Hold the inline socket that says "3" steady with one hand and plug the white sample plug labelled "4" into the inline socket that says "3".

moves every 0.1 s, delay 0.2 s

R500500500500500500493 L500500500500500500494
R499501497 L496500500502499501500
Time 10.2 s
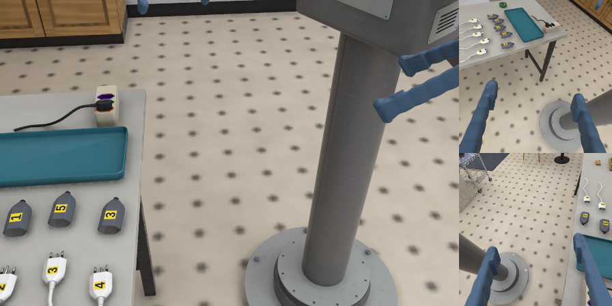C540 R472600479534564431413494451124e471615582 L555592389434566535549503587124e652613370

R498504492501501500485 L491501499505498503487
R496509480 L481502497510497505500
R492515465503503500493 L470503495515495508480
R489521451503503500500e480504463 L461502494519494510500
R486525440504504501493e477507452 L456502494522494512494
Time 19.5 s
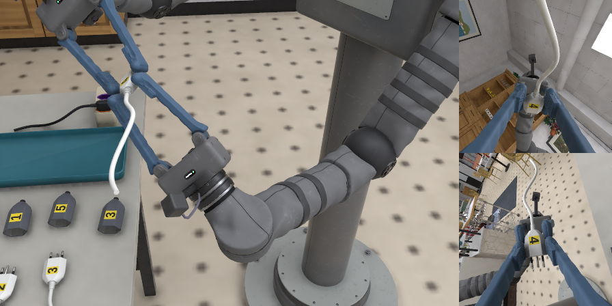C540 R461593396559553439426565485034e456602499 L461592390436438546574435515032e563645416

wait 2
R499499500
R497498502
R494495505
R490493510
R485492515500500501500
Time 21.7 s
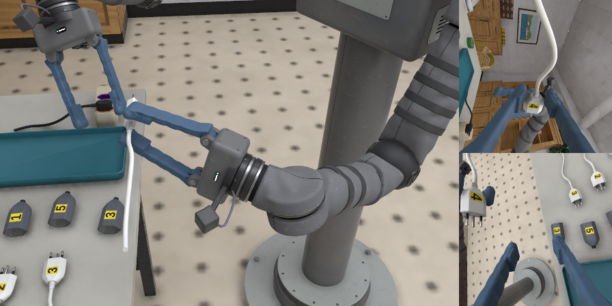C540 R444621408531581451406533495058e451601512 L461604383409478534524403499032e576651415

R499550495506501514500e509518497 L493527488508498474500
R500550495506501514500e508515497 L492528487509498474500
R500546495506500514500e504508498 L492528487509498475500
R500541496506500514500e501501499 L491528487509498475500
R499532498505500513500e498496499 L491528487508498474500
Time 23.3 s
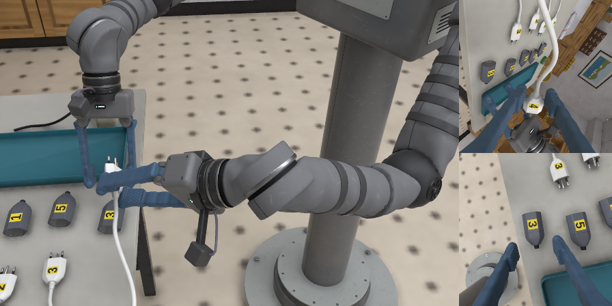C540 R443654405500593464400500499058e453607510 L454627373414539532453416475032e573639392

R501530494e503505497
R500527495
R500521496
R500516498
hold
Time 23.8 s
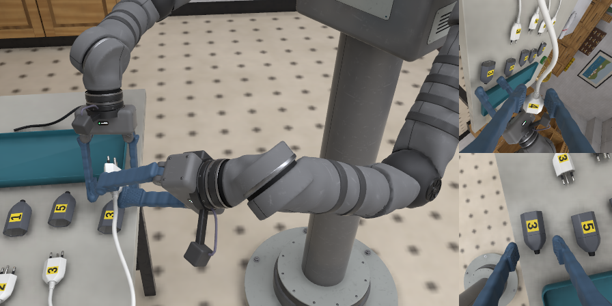C540 R444662403501593464400500499058e455608509 L454627373414539532453416475032e573639392

hold
hold
R500500500500500500460
R500500500500500500460
R500500500500500500460
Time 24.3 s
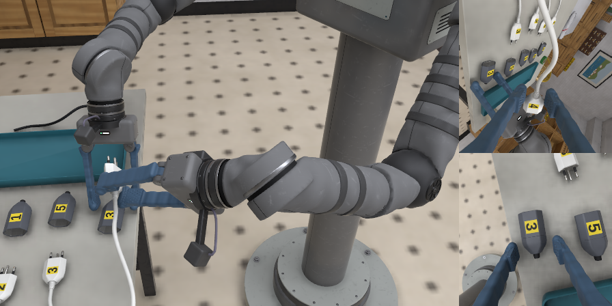C540 R444666403501593464400500499058e456610509 L454627373414539532453416475032e573639392

R500500500500500500460
R500500500500500500490
R500500500500500500490
R500500500500500500490
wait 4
R500496500 L499504500501500497500
R500491500500499501500 L497509500503500493500
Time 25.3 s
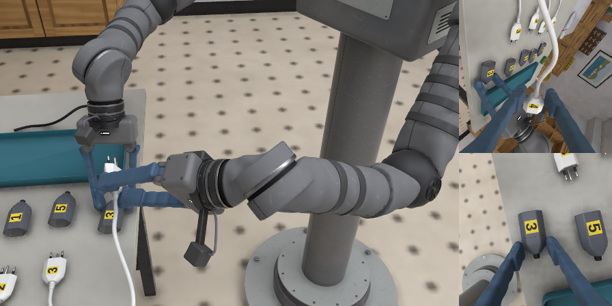C540 R444666403500593464400500499038e456610509 L454627373414539532453416475032e573639392

R498480500501496503500 L494517499505500487500e494485485
R496471499502493507500 L492524498506499481500e491477478
R493464499504488511500 L491529497507499477500e489470471
R490464498505485514500 L491531496508498475500e484465473
R486467498506482515500 L491532496509498475500e479462476
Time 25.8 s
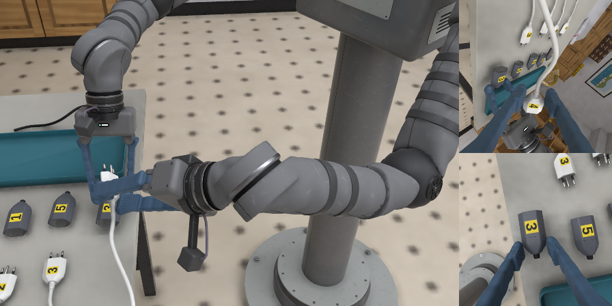C540 R443660403498594465400496495038e454607508 L452632373420548534442424471032e571635389

R483472497507481516500 L491532496508498474500e475458479
R482475497507481516500 L491532496508498474500
R483478497506483516500 L491530496508498475500
R487481497505486513500 L493526497507498479500
R491485498503490510500 L495519498505499484500
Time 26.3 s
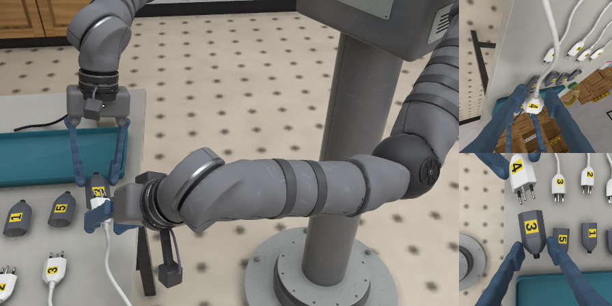C540 R438648402486595471407477470038e451595504 L448645372439568540421452462032e563621380

R495490499502494506500 L497511498502499490500
Re498491500 L499505499
hold
R499499500500499500500
hold
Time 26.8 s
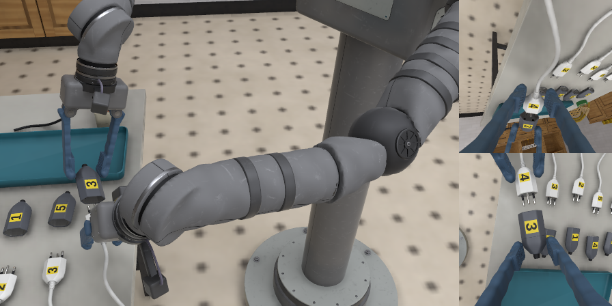C540 R435644401479594473414469459038e450588502 L446651371451576543415469459032e553609380

hold
hold
L498499505501501499500
L497498509
L495497513
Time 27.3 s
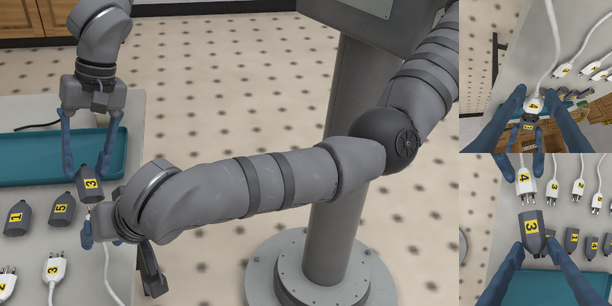C540 R434644401479594473414469459038e450588502 L446651371451576543415469459032e553609380

L494496515
L495497514e499500501
L495497512e500499499
L497498509
L497498507500500500500
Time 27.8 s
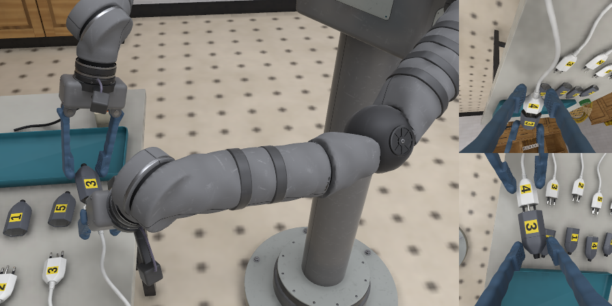C540 R434644401479594473414469459038e450588502 L444650376452576544414470459032e551609381

L498499506
L497499506
L496498508
L494497511
L493497514
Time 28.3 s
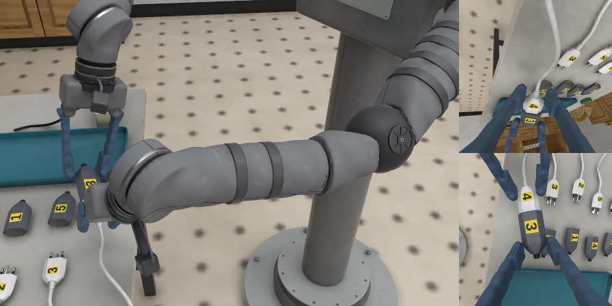C540 R434644401479594473414469459038e450588502 L443649379452576544414470459032e551609381

R501500499 L492496517
L490496520
L489496521
L489495522
L490494522
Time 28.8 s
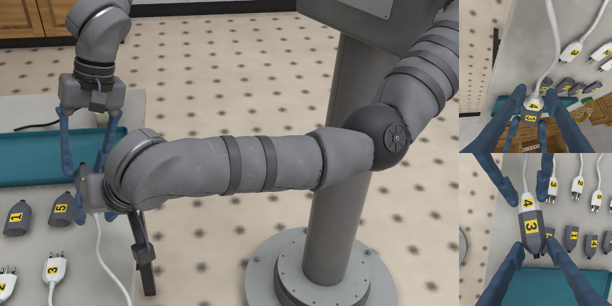C540 R433644402479594473414469459038e449587503 L441649382453577543414470459032e550609382

L491495520
L494496515
L498497508
L503498500
L506500494
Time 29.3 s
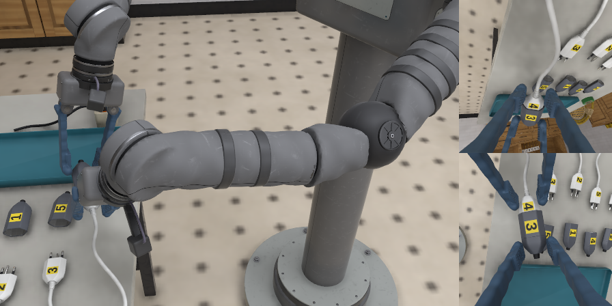C540 R433643403478594474414469459038e449587503 L440648384453578542414470459031e549609383

L507501491
L506501493
hold
hold
hold
